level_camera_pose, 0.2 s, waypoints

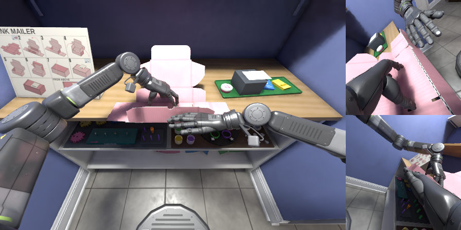R 68 414 244, -46 88 -11, -87 -43 25, 28, tips 55 104 74, 27 141 101, 4 153 101, -18 145 98, -35 120 88. L -46 400 407, 2 100 1, -100 2 -5, 96, tips 15 13 122, 23 -105 124, 5 -107 125, -10 -40 66, -21 -39 60. Base. Head 0 40. Camera 1268, 0 75 66, 100 0 0
R517603311454588489413457525028t500500500i500500500m500500500r500500500l500500500 L489600352502600501400502495096t500500500i500500500m500500500r500500500l500500500 B500500500 E500500

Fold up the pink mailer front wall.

R517605316457588481412464532027t501499501i500503496l491503495 L488603351500600500400500495096t502496502i501499500m503500501l501500501 B500501500
